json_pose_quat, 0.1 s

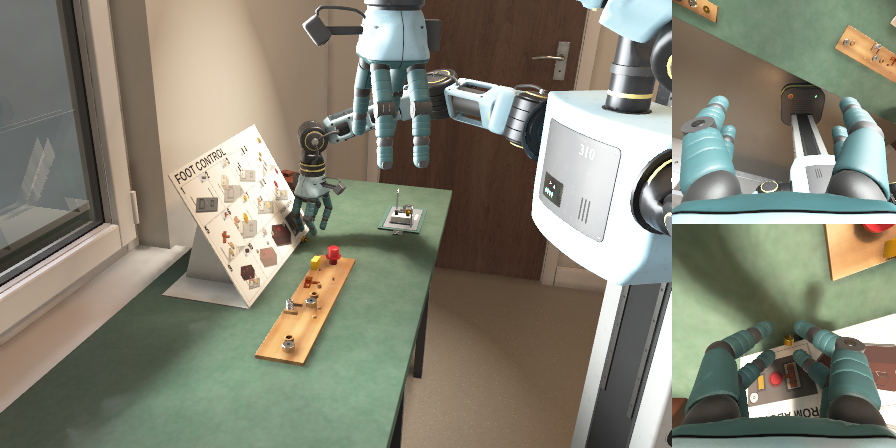R 461 -518 48, 0 0 -100, 68 74 0, 21, tips 19 -18 131, 19 18 131, -19 18 131, -19 -18 131. L 468 186 452, 0 0 -100, 0 -100 0, 112, tips 19 66 131, 19 -66 131, -19 -66 131, -19 66 131. Base. Camera 629 797 617, -16 -91 -39, -99 16 2
{"right": {"position": [0.461, -0.518, 0.048], "rotation": [0.001, 0.363, 0.932, -0.001], "gripper": 0.021, "thumb": [0.019, -0.018, 0.131], "index": [0.019, 0.018, 0.131], "middle": [-0.019, 0.018, 0.131], "ring": [-0.019, -0.018, 0.131]}, "left": {"position": [0.468, 0.186, 0.452], "rotation": [0.001, -1.000, 0.000, 0.001], "gripper": 0.112, "thumb": [0.019, 0.066, 0.131], "index": [0.019, -0.066, 0.131], "middle": [-0.019, -0.066, 0.131], "ring": [-0.019, 0.066, 0.131]}, "base": [0.000, 0.000, 0.000]}

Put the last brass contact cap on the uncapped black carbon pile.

{"right": {"position": [0.463, -0.516, 0.044], "rotation": [0.000, 0.367, 0.930, 0.000], "gripper": 0.022, "thumb": [0.019, -0.018, 0.132], "index": [0.019, 0.018, 0.132], "middle": [-0.019, 0.019, 0.131], "ring": [-0.019, -0.018, 0.132]}, "left": {"rotation": [0.000, -1.000, 0.000, 0.000]}}
